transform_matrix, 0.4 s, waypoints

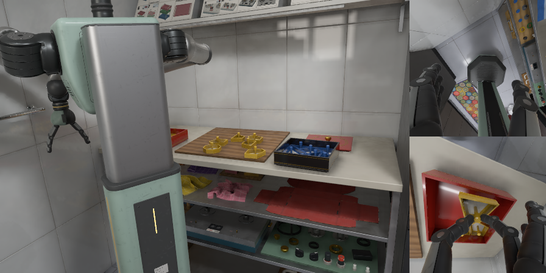R 562 -313 125, 23 -3 -97, 60 79 12, 10, tips 0 -16 145, 23 89 139, 0 12 147, -23 89 139. L 371 135 166, 0 0 -100, -4 -100 0, 126, tips 0 76 145, 23 -74 147, 0 -74 147, -23 -74 147. Base. Camera -961 277 495, 82 -50 -27, -53 -84 -7
right matrix: -0.766 0.599 0.234 0.562 0.611 0.791 -0.029 -0.313 -0.202 0.121 -0.972 0.125; gripper: 0.010; thumb: 0.000 -0.016 0.145; index: 0.023 0.089 0.139; middle: 0.000 0.012 0.147; ring: -0.023 0.089 0.139
left matrix: 0.999 -0.042 0.004 0.371 -0.042 -0.999 -0.001 0.135 0.004 0.001 -1.000 0.166; gripper: 0.126; thumb: 0.000 0.076 0.145; index: 0.023 -0.074 0.147; middle: 0.000 -0.074 0.147; ring: -0.023 -0.074 0.147
base: 0.000 0.000 0.000

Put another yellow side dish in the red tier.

right matrix: -0.758 0.615 0.215 0.562 0.625 0.780 -0.028 -0.314 -0.186 0.113 -0.976 0.113; gripper: 0.000; thumb: 0.000 -0.011 0.143; middle: 0.000 0.005 0.144
left matrix: 0.999 -0.042 0.004 0.371 -0.042 -0.999 -0.001 0.135 0.004 0.000 -1.000 0.166
